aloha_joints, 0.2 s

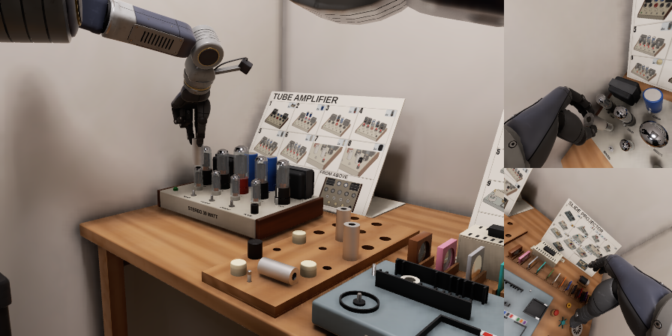R joints 65 79 -52 106 67 -98 27, 481 -312 332, 0 0 -100, 100 0 0, 96, tips 15 -12 123, 21 106 124, 4 106 125, -13 107 122, -28 104 102. L joints 59 95 -106 75 61 -73 91, 554 486 170, 0 1 -100, -40 -92 -1, 19, tips 14 -28 124, 23 -62 125, 6 -62 126, -10 -43 56, -22 -42 51. Torso joints 619. Base. Camera -147 -355 342, 71 67 -22, 69 -73 0
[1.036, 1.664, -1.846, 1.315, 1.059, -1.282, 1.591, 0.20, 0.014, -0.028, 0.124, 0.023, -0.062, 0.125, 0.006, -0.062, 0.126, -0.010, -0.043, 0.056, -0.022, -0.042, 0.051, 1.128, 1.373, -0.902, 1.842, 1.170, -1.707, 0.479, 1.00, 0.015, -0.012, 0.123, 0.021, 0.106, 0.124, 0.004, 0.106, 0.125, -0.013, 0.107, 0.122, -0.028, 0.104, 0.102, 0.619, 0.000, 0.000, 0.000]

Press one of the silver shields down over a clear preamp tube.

[1.038, 1.661, -1.850, 1.322, 1.047, -1.279, 1.603, 0.05, 0.016, -0.046, 0.119, 0.022, -0.053, 0.123, 0.005, -0.054, 0.122, -0.011, -0.043, 0.055, -0.021, -0.041, 0.052, 1.128, 1.373, -0.902, 1.842, 1.170, -1.707, 0.479, 1.00, 0.015, -0.012, 0.123, 0.021, 0.106, 0.124, 0.004, 0.106, 0.125, -0.013, 0.107, 0.122, -0.028, 0.104, 0.102, 0.619, 0.000, 0.000, 0.000]
